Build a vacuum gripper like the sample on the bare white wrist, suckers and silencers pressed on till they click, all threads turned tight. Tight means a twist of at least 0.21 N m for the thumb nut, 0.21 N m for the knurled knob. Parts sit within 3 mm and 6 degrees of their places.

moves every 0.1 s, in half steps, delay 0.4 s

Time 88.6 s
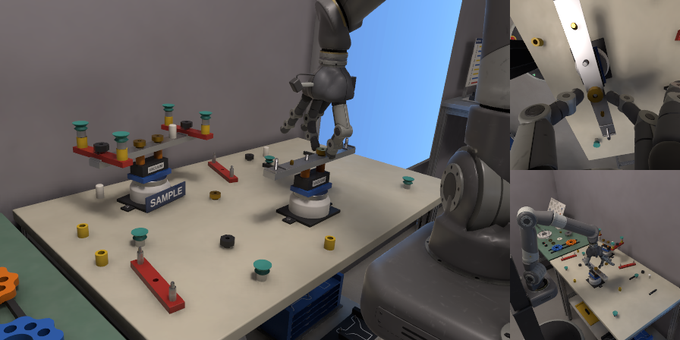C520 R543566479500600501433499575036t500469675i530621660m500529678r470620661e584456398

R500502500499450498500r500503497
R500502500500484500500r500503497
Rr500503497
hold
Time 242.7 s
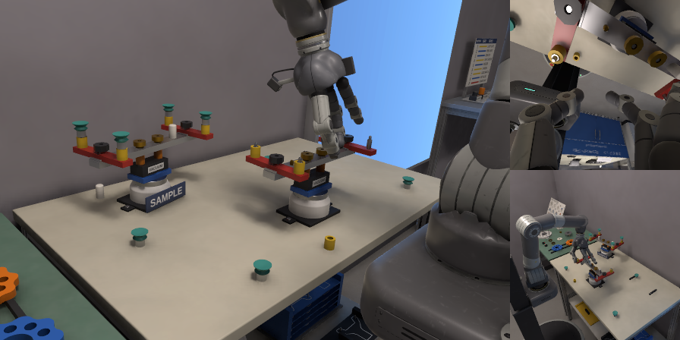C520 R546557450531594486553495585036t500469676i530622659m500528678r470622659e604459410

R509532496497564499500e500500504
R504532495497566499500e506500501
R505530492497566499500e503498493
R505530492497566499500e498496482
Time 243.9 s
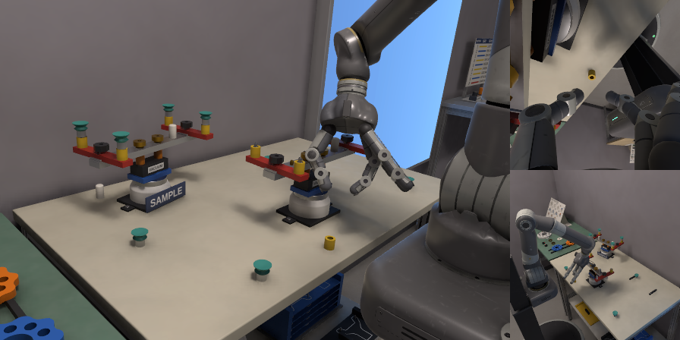C520 R548578444489591460592495461036t500469676i530622659m500528678r470622659e591456401

R497516492e505504511
R499504498500500500500e499500503
hold
hold
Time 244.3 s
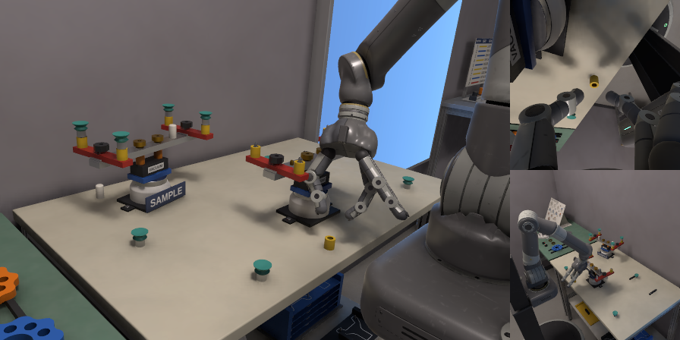C520 R547588440487591461590495457036t500469676i530622659m500528678r470622659e596457407

R496514493
R494530487
R494540483
R494542480
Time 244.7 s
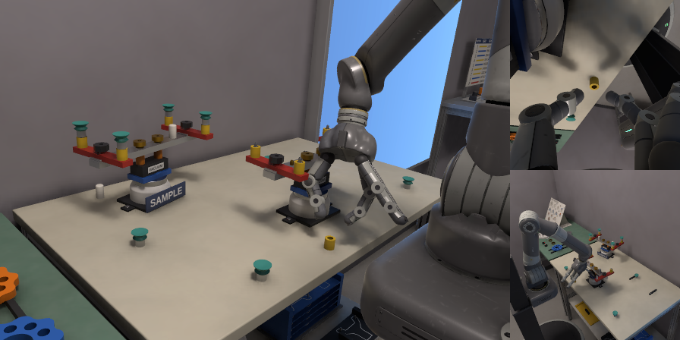C520 R546589440487591461590495457036t500469676i530622659m500528678r470622659e596457407

R495534484
R496524491
R497512495
R499504498
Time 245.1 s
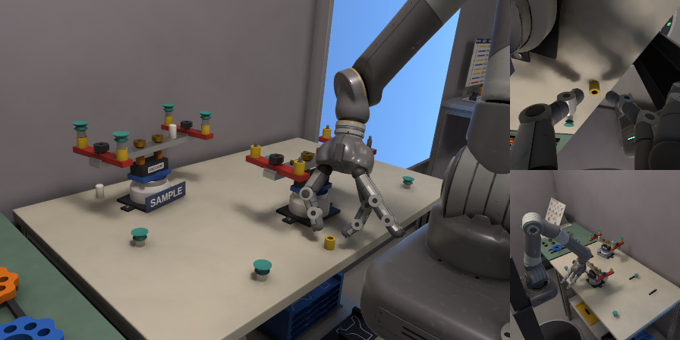C520 R545596436487591461590495458036t500469676i530622659m500528678r470622659e599460415

hold
Rt500499501
Rt500503501i500503497m500497501r500503497
Rt500511501m500489501
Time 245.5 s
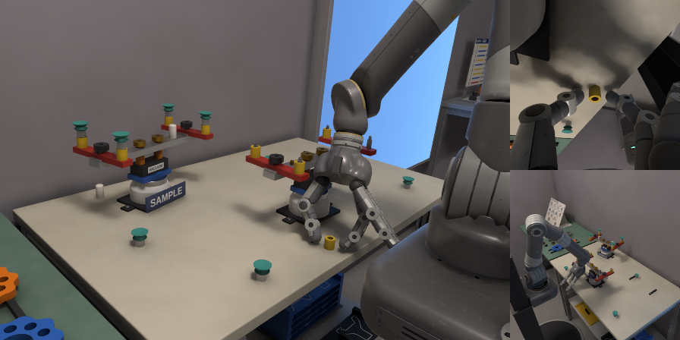C520 R545600435486591461590495457035t500470675i530622659m500528678r470622659e599461418

Rm500488500
Rt500512500i500503497m500487500r500503497
Rt500506499m500493499
Rt500502499m500497499
Rt500506497i500501499m500490495r500501499
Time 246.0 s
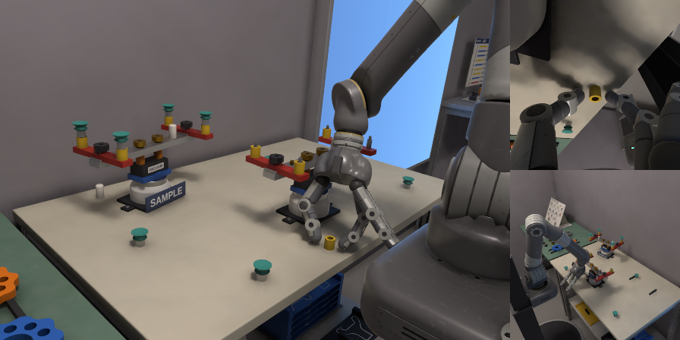C520 R544599435486591461590496457027t500473676i530622660m500523679r470622660e599461418

Rt500511496i500497502m500484493r500497502
R502500499t500512495i500494505m500482492r500494505
R503486505t500512496i500493506r500493505e500496486
R506466513t500510497i500495504m500486494r500495504e496490467
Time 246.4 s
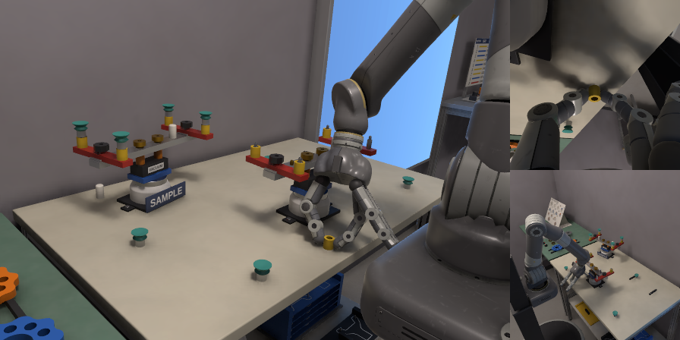C520 R544599435486591461590496457016t500478676i530621660m500518679r470621661e599461418

R510448522t500506498i500495503m500491496r500495503e485482450
R508436528t500507498i500496503m500489496r500494504e472480442
R510422534500498500500t500508497i500496502m500487495e462482437
R512412537500494500500t500509497i500496503m500485494r500495503
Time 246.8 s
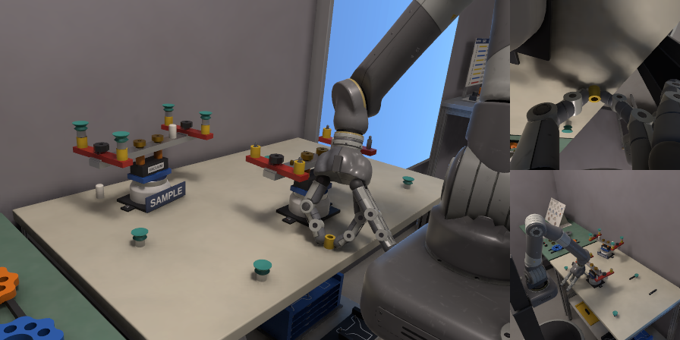C520 R545597436486591461590495457014t500479675i530613667m500517678r470612667e599460414

R515410542499482498500t500511496i500499501m500483493
R519414547497470499500m500482493
R526420555497466499500r500497501
R530426561497466499500r500497501
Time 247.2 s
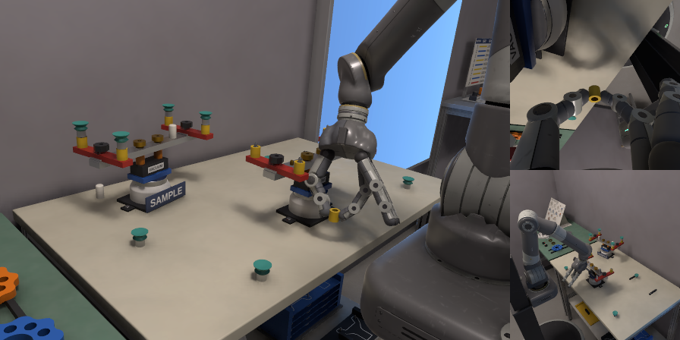C520 R548579444487592462591496459014t500479676i530605672m500517678r470606671e589456399

R534436568497466499500e567516566
R539448575497466499500r500495502e570524576
R545462581498466501500e564530580
R546474582500464500500r500495502e552532581
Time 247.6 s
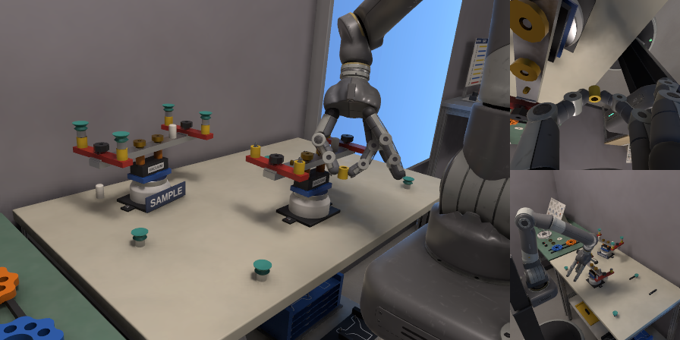C520 R553562456497592460598496481014t500479675i530606672m500517678r470601673e592456402

R546482579499466498500e538532573
R546486575499470498500e524530563
R538490563499474498500e515526550
R529498548502480499500e509522537
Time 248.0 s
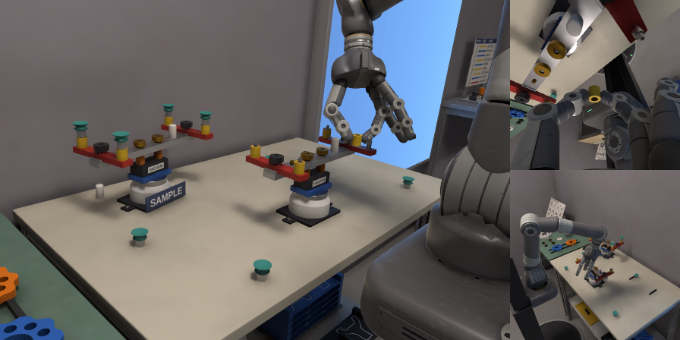C520 R562552473506591460600496507014t500479675i530606671m500517678r470597675e605462418

R516510528502488499500e506514525
R508520512500494500500
R502516503500496500500t500509497m500485494r500499501
R500506500t500506498i500501499m500490496r500498501
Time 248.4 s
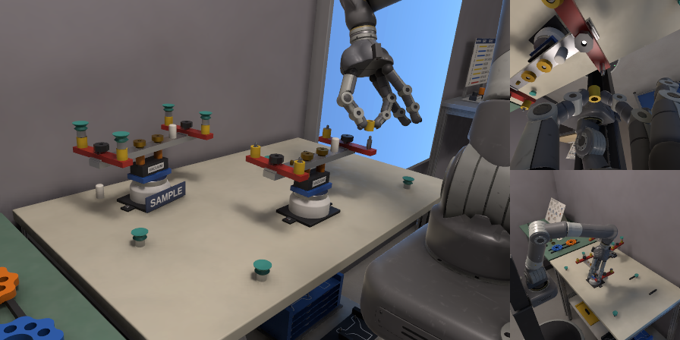C520 R571550486514591462597496526014t500479675i530606671m500517678r470595676e610467429

R499500498502500499500t500504498i500502499m500492497r500499500
Ri500503498r500501499
Rr500503499
Rt500505499r500503499
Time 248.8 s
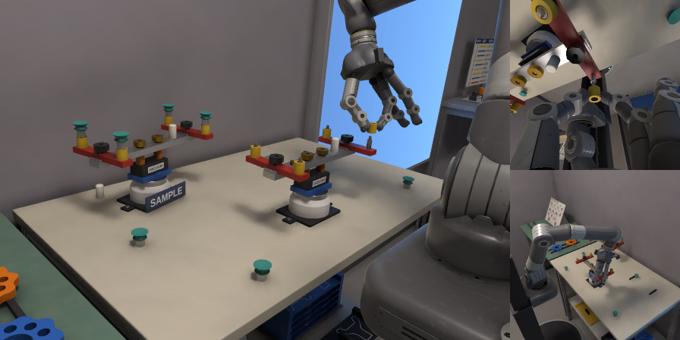C520 R572553488515591462596496529014t500479676i530606672m500517678r470595676e610469431

R499502498
R497506499499500498500
R498510501
R500512500
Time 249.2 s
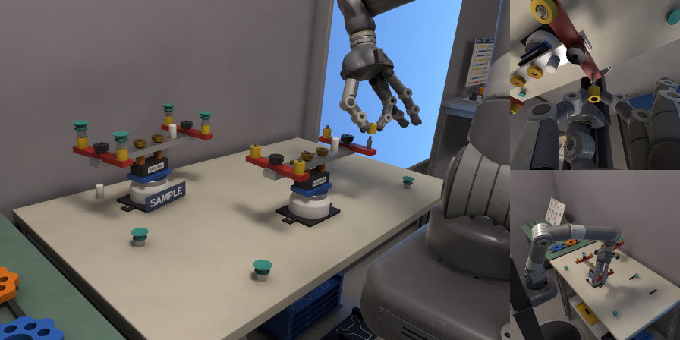C520 R572553488516591463596495529015t500479675i530607671m500517678r470597675e610468431

R502510499
R500510500
R498512501
R500512500
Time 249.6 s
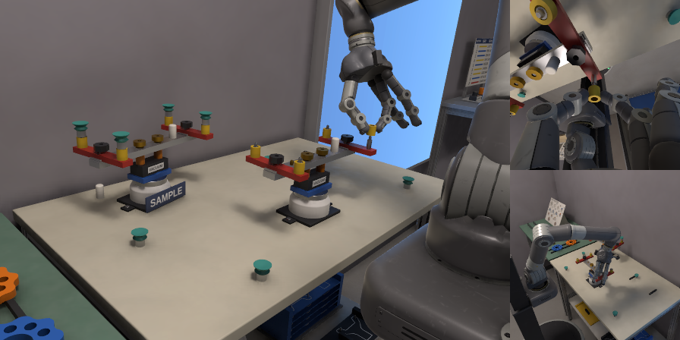C520 R572555488516591462596495529015t500479676i530607671m500517678r470597675e610469432

R502510499
R500510500
R500512500
R499512498
